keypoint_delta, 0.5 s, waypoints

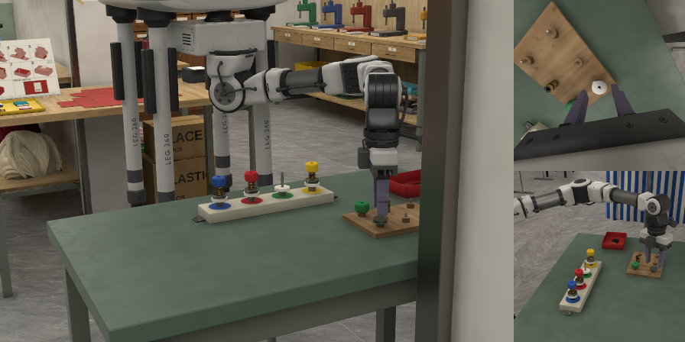R 231 442 1323, 1 100 0, -4 0 -100, 43. Base. Camera 500, -1 27 96, 100 3 0

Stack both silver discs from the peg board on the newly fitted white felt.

R500525500499499500500499500 B500500500
